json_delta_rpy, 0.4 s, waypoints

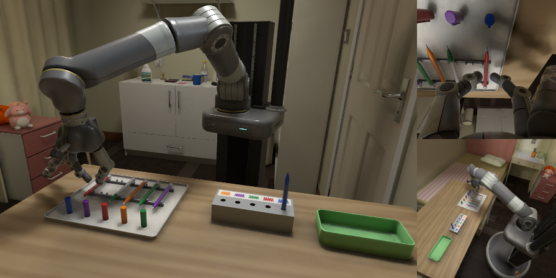R 650 -169 55, -23 -8 -97, 23 -97 2, 15, tips 0 -21 176, 30 122 159, 0 18 178, -30 122 159. Camera 1128 423 406, -85 -42 -32, -45 89 2

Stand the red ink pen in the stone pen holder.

{"arm": {"position": {"x": -1.3, "y": -1.1, "z": -25.9}, "rotation": {"roll": -0.5, "pitch": 0.1, "yaw": 0.0}, "thumb": {"thumb_x": 0.0, "thumb_y": -0.5, "thumb_z": 0.0}, "index": {"index_x": 0.0, "index_y": 3.8, "index_z": -3.8}, "middle": {"middle_x": 0.0, "middle_y": 0.1, "middle_z": -0.1}, "ring": {"ring_x": 0.0, "ring_y": 3.8, "ring_z": -3.8}}}
